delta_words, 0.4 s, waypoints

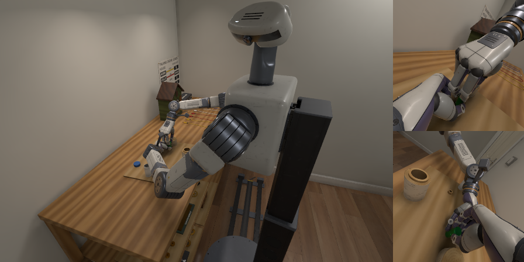R -178 647 994, 1 100 1, -50 1 -87, 13, tips 16 32 123, 24 59 125, 6 61 125, -10 41 58, -21 40 52. L -183 682 989, 62 57 53, 65 0 -76, 6, tips 16 -32 124, 16 -62 125, 7 -45 63, -10 -43 56, -22 -42 51. Base. Camera 711, -1 50 87, 100 1 0

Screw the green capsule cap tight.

R right 1 down 2 near 2 cw 44 tipleft 1 close 13t503527489i497488495m499485493r500501498l500501499 L right 0 close 6t500492498i501512496m500499499r500501499l500500500 B500500500
